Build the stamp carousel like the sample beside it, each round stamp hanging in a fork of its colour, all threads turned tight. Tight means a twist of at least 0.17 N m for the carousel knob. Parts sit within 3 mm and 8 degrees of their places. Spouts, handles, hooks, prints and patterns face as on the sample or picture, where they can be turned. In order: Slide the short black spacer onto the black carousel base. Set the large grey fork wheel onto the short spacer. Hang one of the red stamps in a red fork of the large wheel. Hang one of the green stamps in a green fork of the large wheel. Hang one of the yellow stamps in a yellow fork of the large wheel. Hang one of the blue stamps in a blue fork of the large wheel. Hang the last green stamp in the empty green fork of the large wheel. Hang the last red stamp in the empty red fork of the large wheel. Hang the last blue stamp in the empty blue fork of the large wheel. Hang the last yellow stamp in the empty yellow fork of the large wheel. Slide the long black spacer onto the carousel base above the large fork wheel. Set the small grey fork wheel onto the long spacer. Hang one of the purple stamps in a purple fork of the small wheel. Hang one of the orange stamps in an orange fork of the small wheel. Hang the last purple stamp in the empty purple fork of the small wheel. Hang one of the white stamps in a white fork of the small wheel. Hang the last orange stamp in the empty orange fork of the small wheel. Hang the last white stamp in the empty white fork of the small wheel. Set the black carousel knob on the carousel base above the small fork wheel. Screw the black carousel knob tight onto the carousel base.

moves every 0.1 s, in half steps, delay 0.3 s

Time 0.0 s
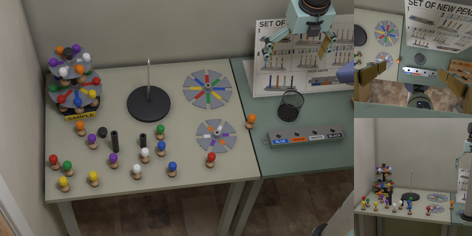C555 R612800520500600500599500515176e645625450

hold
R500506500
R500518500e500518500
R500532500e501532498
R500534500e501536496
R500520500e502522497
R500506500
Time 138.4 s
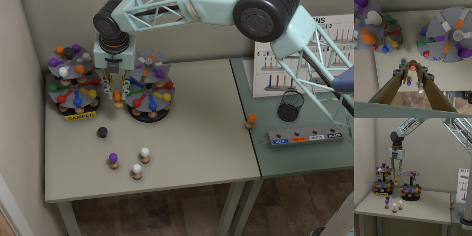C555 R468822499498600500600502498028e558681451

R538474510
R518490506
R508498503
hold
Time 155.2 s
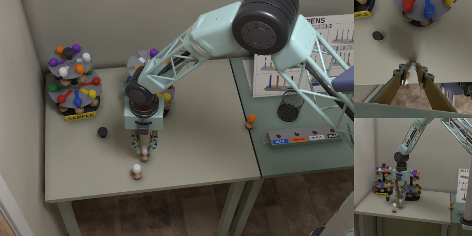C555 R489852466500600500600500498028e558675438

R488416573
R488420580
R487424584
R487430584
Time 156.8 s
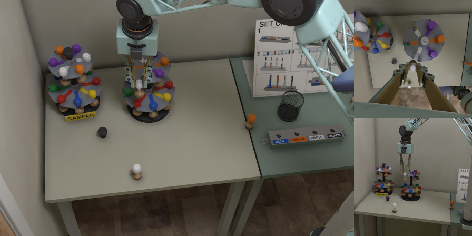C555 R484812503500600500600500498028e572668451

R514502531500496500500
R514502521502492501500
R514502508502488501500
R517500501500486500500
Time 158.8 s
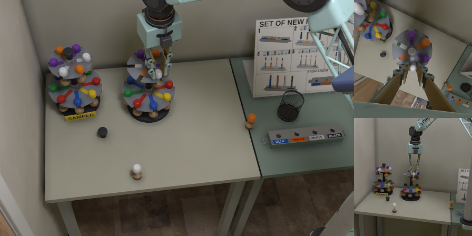C555 R500813516500600500590500544028e581664458

hold
hold
R498500499
hold
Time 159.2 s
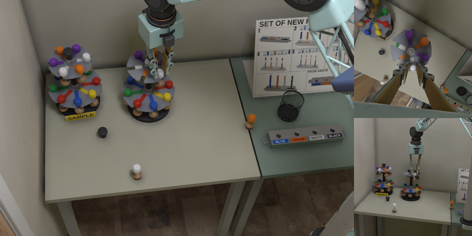C555 R501814516500600500587500549034e581664458

hold
hold
R500480500
R503462500500502500500
R514456498500506500500
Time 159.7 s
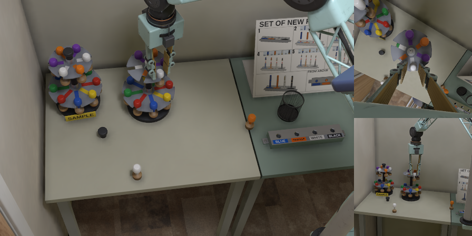C555 R501814516500600500587500549041e581664458

R529468495500510500500
R557490492498512499500
R581506488498516499500
R600526487498518499500
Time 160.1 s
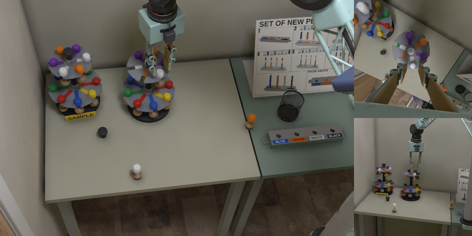C555 R502807516500600500589500546041e585660456

R606536485500518500500
R609542484500516497500
R606544485500516497500
R605548486500516497500
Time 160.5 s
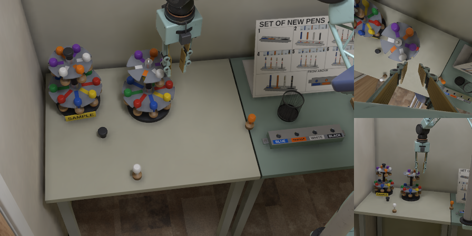C555 R519810514499600500593501536041e595652455

R606548485500516497500
R605550486498514496500
R604552485498514496500
R604552485498516496500
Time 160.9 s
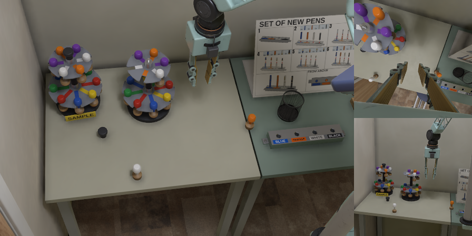C555 R542819511498600501597502524041e604648456

R604552485500516497500
R602556487500516497500
R597558487500516497500
R586562489501516496500
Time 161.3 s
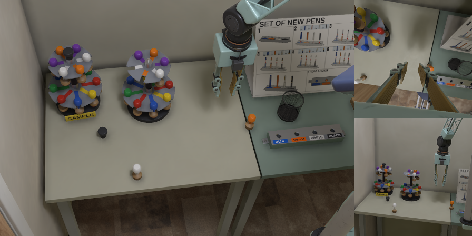C555 R561829508498600500599502515041e608647459

R571562490499514494500
R547554492498510496500
R524540496500506497500
R507522498
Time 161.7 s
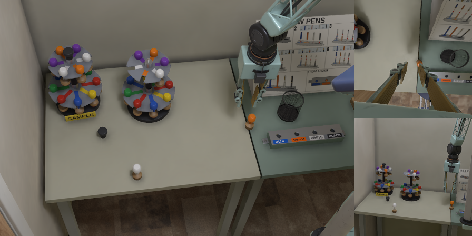C555 R581841505498600500600502504041e613649466

hold
hold
hold
R499512502
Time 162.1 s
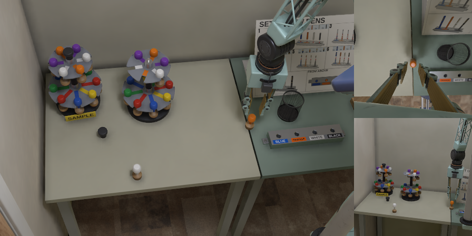C555 R587850504499600500600501498041e611653473

R500524500500502500500
R500536500
R500538500
R500534500
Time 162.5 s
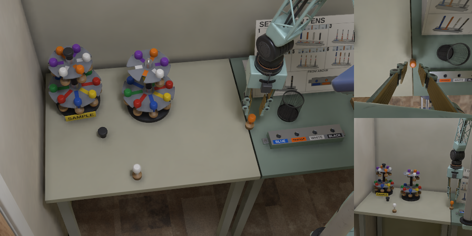C555 R587850504500600500600500499041e611654473

R500526500
R500514500
hold
hold
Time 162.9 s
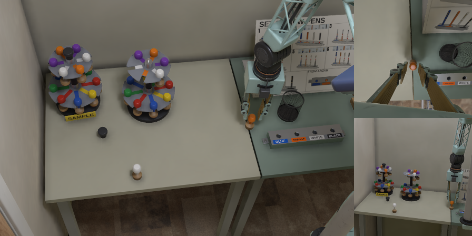C555 R587858504500600500600500498041e607659478

R500498500500500500485
hold
hold
hold
hold
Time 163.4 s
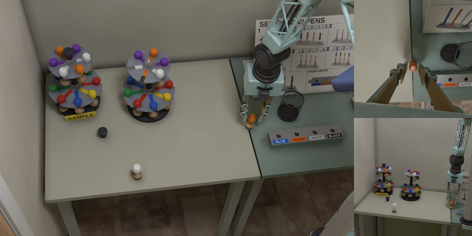C555 R587859504500600500600500498041e606661480

hold
R500498500
R498482499
R496464499
R476444499
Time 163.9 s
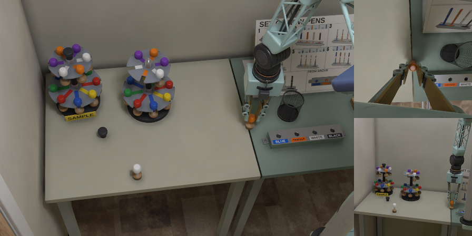C555 R587859504500600500600500498028e606661479

R452434500
R424432499
R409438499
R399444499
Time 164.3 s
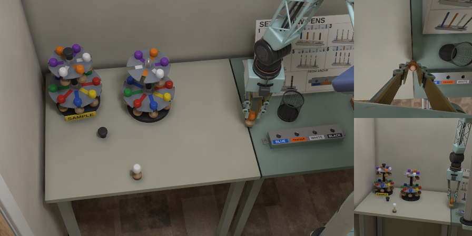C555 R585853504499600500600501498028e608656474

R397448498
R394450498
R392454498
R392456498
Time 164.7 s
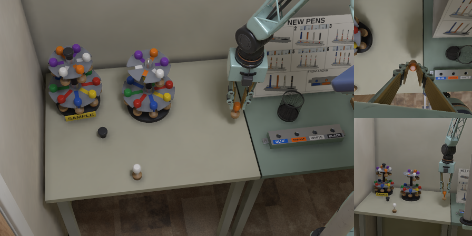C555 R565838504501600500600499498028e604650461

R392456498
R392456498
R392456498
R392458498
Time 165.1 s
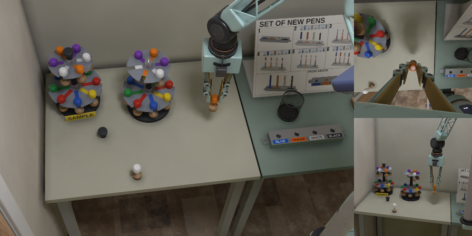C555 R543828503501600500600499498028e597651455

R392458498
R392458498
R392460498
R390466497
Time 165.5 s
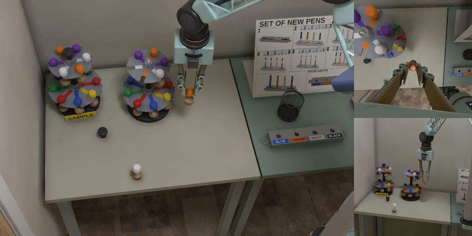C555 R524820503502600500600498498028e591653452

R392470498
R402482499
R418496501
R448514502
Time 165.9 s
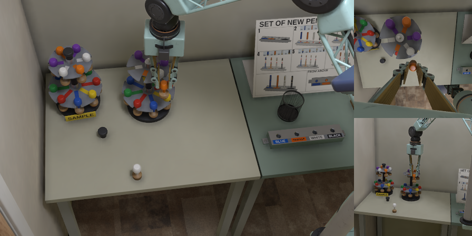C555 R502811503501600500600498498028e582659450

R472524500
R492520501
hold
hold
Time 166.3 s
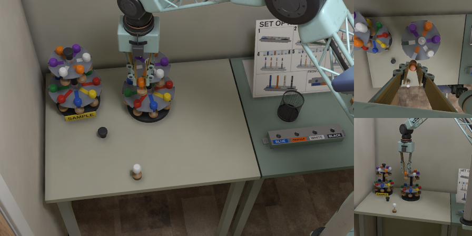C555 R485809502502600500600498498028e572667451

hold
R502500517
R507500533
R511502544
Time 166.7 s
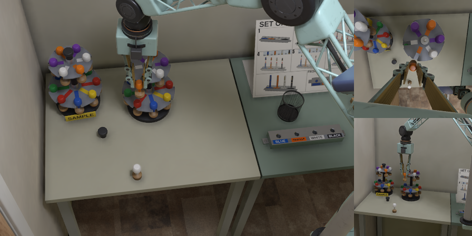C555 R484812502500600500600500498028e572667451

R513502541
R514502531500496500500
R514502521502492501500
R514502508502488501500
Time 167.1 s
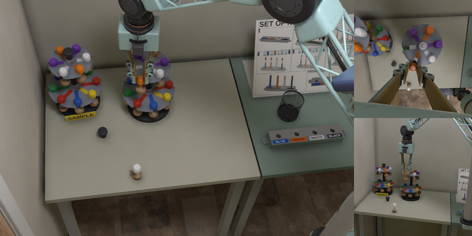C555 R485812509500600500600500498028e573669455

R517500501501486498500
R518500499501484498500
R517502498501482498500
R518500499500482500500
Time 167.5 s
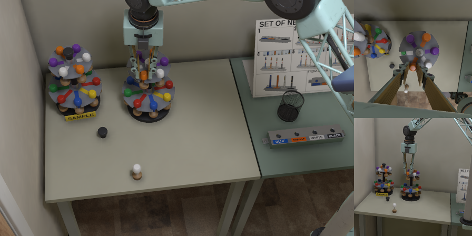C555 R488812513499600500600501503028e574669457

R517500501500484500500
R519500502498484499500
R518500504500484497500
R518502506500484497500
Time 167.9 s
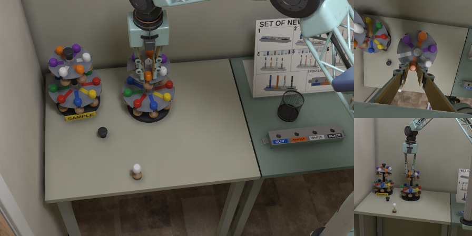C555 R492812512500600500599500517028e577666456

R518502506500482500500
R517502508500482500500
R517500508500484500500
R514500508500484500500
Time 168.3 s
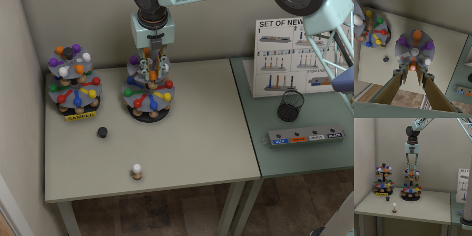C555 R495812513500600500596500527028e578665457

R515500510500484500500
R514502511501484498500
R513502510501484498500
R506504505
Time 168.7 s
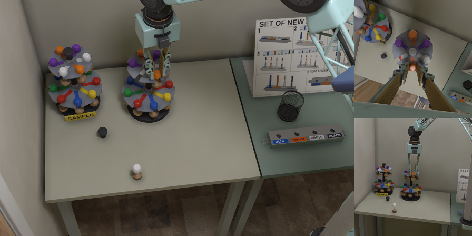C555 R499813515500600500592500540028e580664458

R500504500500496500513
R498504499500498500500
R498502499
hold
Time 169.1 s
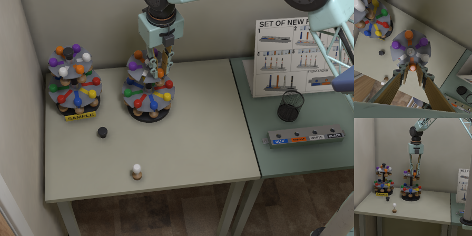C555 R501813517500600500588500548028e581664458

hold
hold
hold
hold
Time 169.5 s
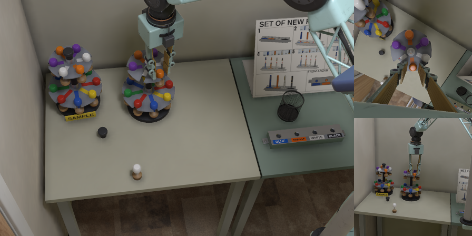C555 R500814516500600500587500549041e580664458

R500484500
R498470499
R499466492500504500500
R496478479500508500500
R489492459500514500500
R483502435498518499500
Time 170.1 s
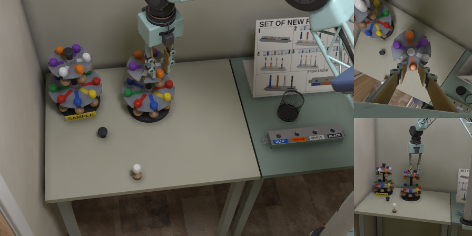C555 R500811516500600500587500548041e581663458

R477514413498522499500
R476520402500524500500
R475524399500526500500
R474526398498524499500
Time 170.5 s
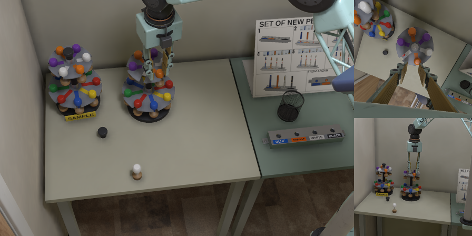C555 R498809506500600500592500538041e581660450

R473530399497524500500
R475532399497524500500
R476534402499524502500
R476542405497524500500
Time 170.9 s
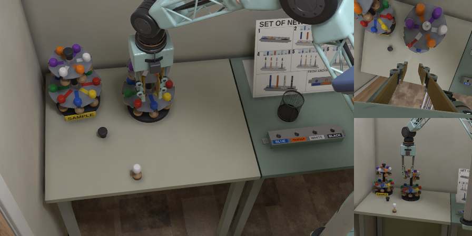C555 R492814485501600501598499521041e576659440

R478552409497526500500
R479562414497528500500
R480574425498528503500
R484582439498528503500
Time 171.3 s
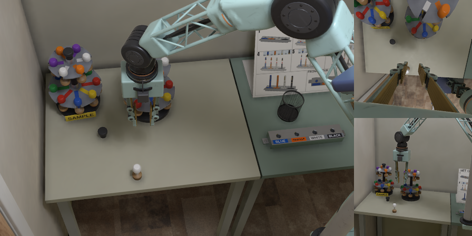C555 R487822465501600501600499503041e569661431

R489586459497526500500
R494580475497522500500
R497564490498516503500
R500542497498510503500
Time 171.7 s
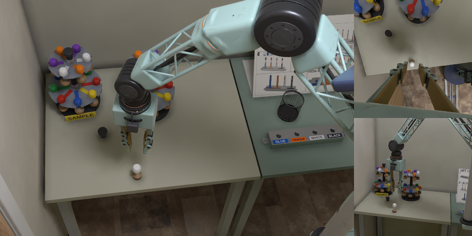C555 R484837450501600501598500483041e560668426

R502520501499504502500
hold
hold
hold
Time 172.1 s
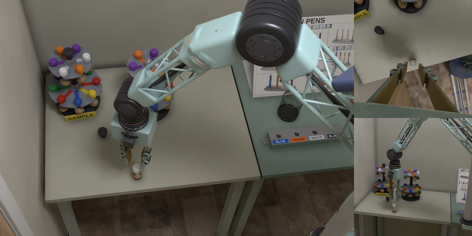C555 R483849448501600500596500472041e555674427

R500512500
R500522500
R499536502
R499538502
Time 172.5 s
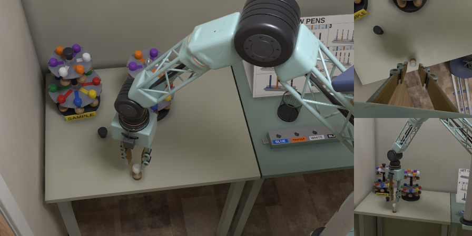C555 R483850448500600500596500472041e555674427

R500536500
R500526500
R502512501
hold
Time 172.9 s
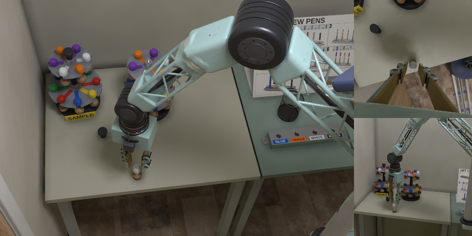C555 R483857448500600500596499472041e551679428

hold
R498500499500500500485
hold
hold
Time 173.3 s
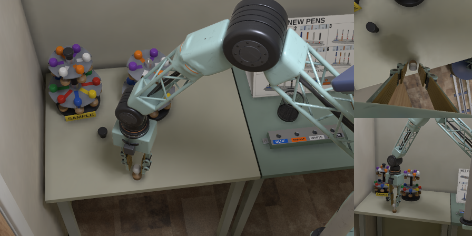C555 R483859449500600500596500472041e550680429

hold
R500496500
R502482501500500500497
R502464504
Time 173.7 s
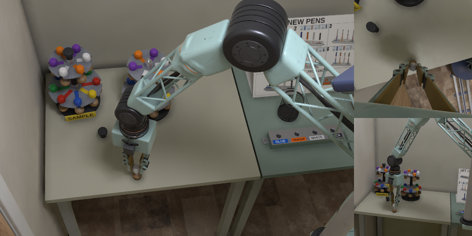C555 R483859448500600500596500472028e550680429

R501442521
R501428541
R500422564500500500500
R499424578
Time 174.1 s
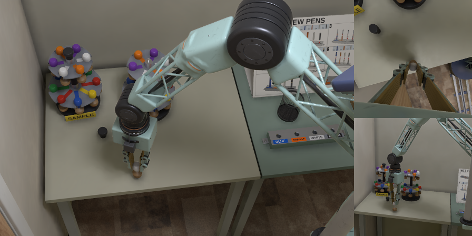C555 R483853450500600500596500472028e554676428

R500428587
R502432591
R501436592
R500438594
